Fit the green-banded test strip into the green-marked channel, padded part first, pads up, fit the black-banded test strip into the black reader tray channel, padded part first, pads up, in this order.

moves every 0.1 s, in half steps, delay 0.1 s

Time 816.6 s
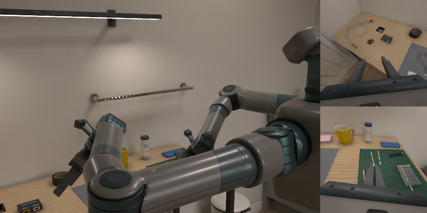C513 R518647588469559575592500539005e582571601 L420617474438577517526500597060e476576380

R508464488494500498500
R509460486494500498500e504468501
R509456484494500498500e498452493
R509452486495500496500e499434491
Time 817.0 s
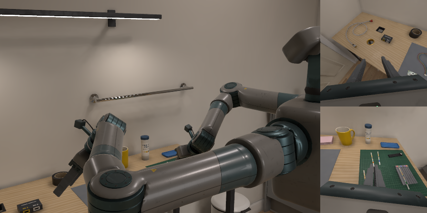C513 R519642586469561573592500539005e583568602 L420617474438577517526500597060e476576380

R508452488493496496500e508434496
R508454494493492496500
R509464505494484498500
R510474516494476498500
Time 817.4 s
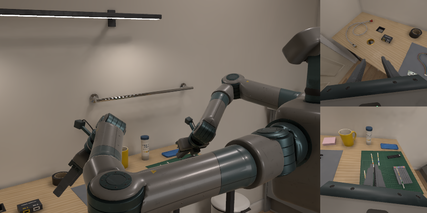C513 R520635584469564570591500541005e584558601 L420617474438577517526500597060e476576380

R509484526497468497500
R509490532497462497500e582490553
R507494536497458497500e596496560
R509498538497454497500
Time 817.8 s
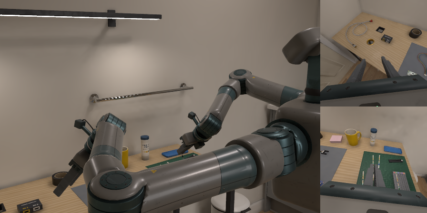C513 R521632588458566562582499557005e594554607 L420617475438577517526500597060e476576380

R510498541497452497500
R513498540496450499500
R513496540496450499500e624490546
R514496540496448499500
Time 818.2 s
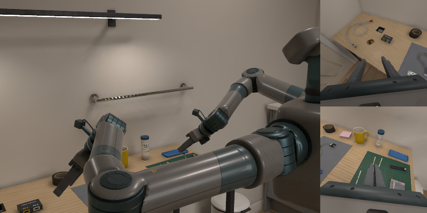C513 R522632595445568548565499576005e612554617 L420617474438577517526500597060e476576380

R514498542499450497500
R512498542499450497500
R512498542499450497500
R514498542497448497500
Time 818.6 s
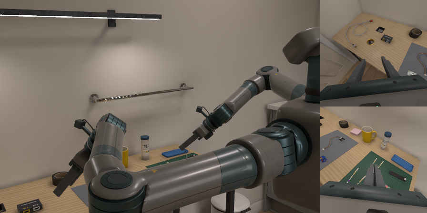C513 R523632601435570530541499591005e631552623 L420617474438577517526500597060e476576380

R514498542497448497500
R516498543499450497500e559470498
R513496538499454497500e537470495
R512498533498460499500e514452488
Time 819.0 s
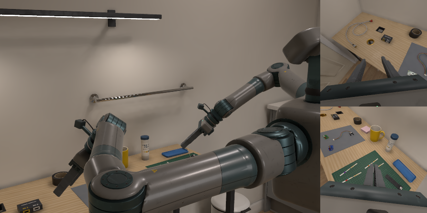C513 R525633608431571510514499599005e645548624 L420617474438577517526500597060e476576380

R509496530500464500500e488432479
R509496530501470498500e485444482
R509494526503476499500e492474491
R505496523502478501500e511516506
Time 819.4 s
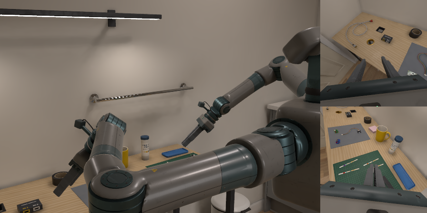C513 R527633613431572496494500600005e646540622 L420617474438577517526500597060e476576380

R505498518502480501500e524558518
R508500519500476500500e536590526
R512500527500468500500e543616529
R516500536499460497500e532622525
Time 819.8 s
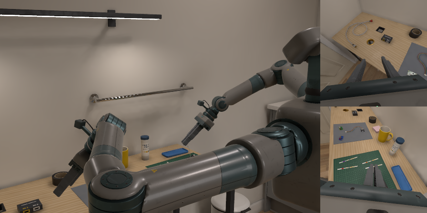C513 R527633617432573488482499598005e649545623 L420617474438577517526500597060e476576380

R518500542501454498500e513612519
R518500543500452500500e490584512
R517500539500452500500e477562505
R516500536500456500500
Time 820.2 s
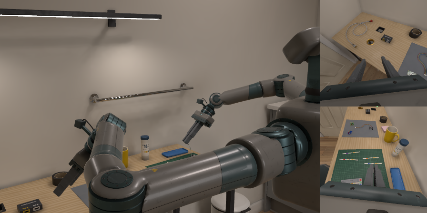C513 R530633624439574470456500590005e652565627 L420617475438577517526500597060e476576380

R515500532500462500500
R513502531500468500500
R513506531500472500500
R511508531501476498505
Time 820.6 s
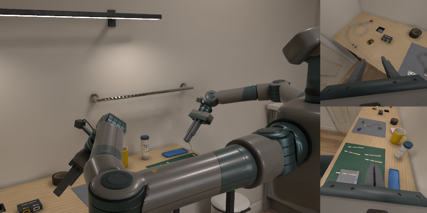C513 R532633629446574459440500580000e648569627 L420617475438577517526500597060e476576380

R510508528500480500490
hold
R506502508502494501500
hold
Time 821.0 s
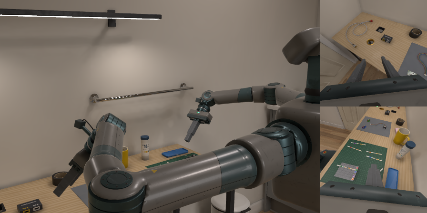C513 R533635633451574454432500573000e642573627 L420617475438577517526500597060e476576380

hold
R502498501
hold
hold
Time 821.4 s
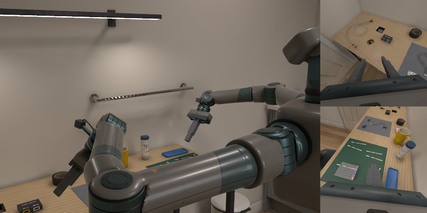C513 R533635634451574454432500573000e642572627 L420617474438577517526500597060e476576380

hold
hold
hold
hold
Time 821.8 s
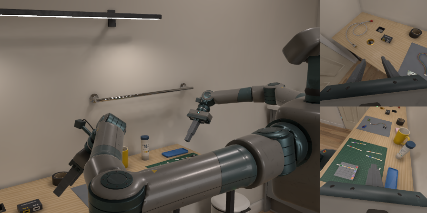C513 R533635634451574454432500573000e642572627 L420617474438577517526500597060e476576380

hold
R501500498501502498510
R493510502505510491500
R482522503510520480500
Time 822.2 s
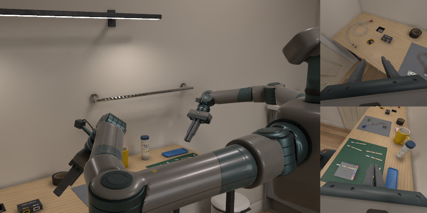C513 R533635634451574455432500574010e642572627 L420617475438577517526500597060e476576380

R469534505517530468500
R463542505521538461500
R460544506524542457500
R462546507525544455500e392442470
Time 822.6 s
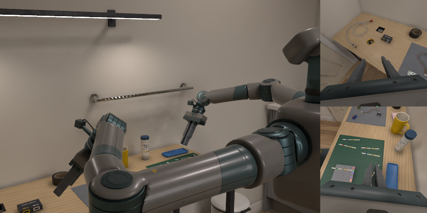C513 R527642635460587471448505586010e633566625 L420617475438577517526500597060e476576380

R464546507525544455500
R463546509525542455500
R468546507524538457500
R473546506521532461500
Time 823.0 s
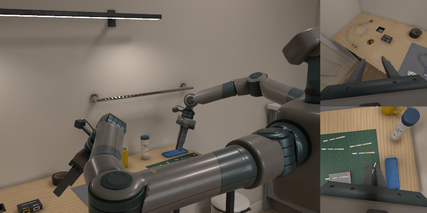C513 R522649636477597488468504595010e619559621 L420617474438577517526500597060e476577380

R479544502515524465500e390532450
R484544499511518472500e406548458
R490532499506510481500e437540467
R498518499e460526481
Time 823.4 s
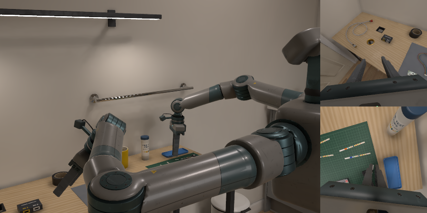C513 R517657636496600499482501598010e598563612 L420617474438577517526500597060e476576380

hold
hold
hold
hold
R503508499
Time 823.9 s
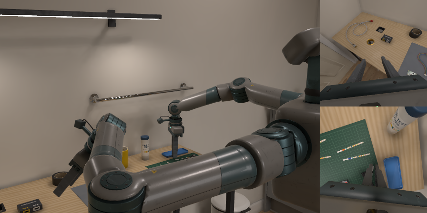C513 R517658636498600499483500599010e597564611 L420617474438577517526500597060e476576380

R503516497
R506520495500502500500
R505518497
R504512499
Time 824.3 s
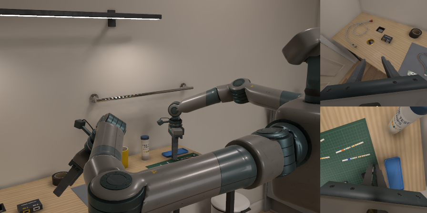C513 R517661636498600499483500599010e597566611 L420617474438577517526500597060e476576380

hold
hold
R503502499499500502497
hold
hold
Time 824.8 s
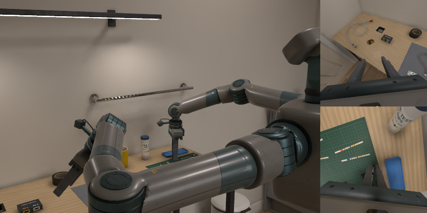C513 R518661636497600499484500599005e597566611 L420617474438577517526500597060e476576380

hold
hold
hold
R504500501500500506500
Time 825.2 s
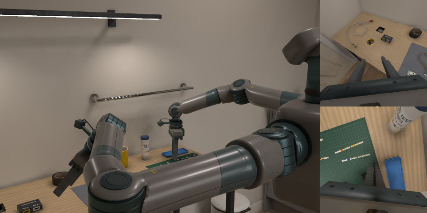C513 R517661635497600499484500599005e597566611 L420617474438577517526500597060e476576380

R504500501498500514500
R504498499498500520500
R504498499496500526500
R503498499495500530500
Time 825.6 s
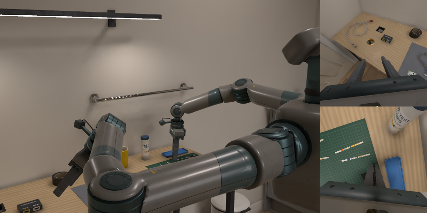C513 R518661636492600499484500599005e601566613 L420617474438577517526500597060e476576380

R503498499494500532500
R503498499493500534500
R504498499493500536500e576514531
R504498499492500539500
